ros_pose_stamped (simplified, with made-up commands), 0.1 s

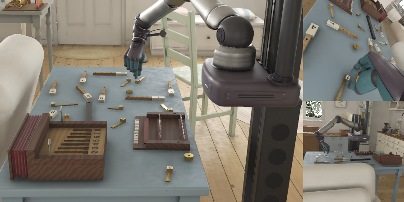R 364 -467 820, -2 -4 -100, 38 93 -4, 10, tips 15 29 124, 15 64 125, 6 43 75, -10 41 66, -22 39 60. Base. Camera 397 1419 1431, -5 -93 -36, -100 4 2
pose: {position: {x: 0.3639, y: -0.4673, z: 0.8201}, orientation: {x: -0.191, y: -0.981, z: 0.021, w: 0.005}}
gripper: {position: 0.0100}
thumb: {thumb_x: 0.0151, thumb_y: 0.0289, thumb_z: 0.1245}
index: {index_x: 0.0152, index_y: 0.0643, index_z: 0.1253}
middle: {middle_x: 0.0061, middle_y: 0.0434, middle_z: 0.0747}
ring: {ring_x: -0.0102, ring_y: 0.0405, ring_z: 0.0659}
little: {little_x: -0.0216, little_y: 0.0391, little_z: 0.0599}
base: {forward: 0.0000, left: 0.0000, turn_left: 0.000}

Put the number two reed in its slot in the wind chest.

pose: {position: {x: 0.3636, y: -0.4666, z: 0.8072}, orientation: {x: -0.192, y: -0.981, z: 0.023, w: 0.003}}
gripper: {position: 0.0102}
thumb: {thumb_x: 0.0153, thumb_y: 0.0286, thumb_z: 0.1245}
index: {index_x: 0.0155, index_y: 0.0649, index_z: 0.1255}
middle: {middle_x: 0.0060, middle_y: 0.0434, middle_z: 0.0750}
ring: {ring_x: -0.0104, ring_y: 0.0398, ring_z: 0.0662}
little: {little_x: -0.0214, little_y: 0.0391, little_z: 0.0601}
